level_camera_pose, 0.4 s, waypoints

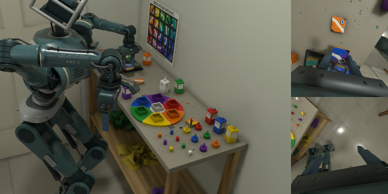R -76 623 856, 0 100 0, -15 0 -99, 110. L -46 834 1685, 1 100 0, -83 0 -56, 47. Base. Camera 923, 4 53 85, 100 -7 0
R481656464500600500485500401110 L489709671501600500417500444047 B500500500

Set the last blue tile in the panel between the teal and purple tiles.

L468709702500600500413500451039
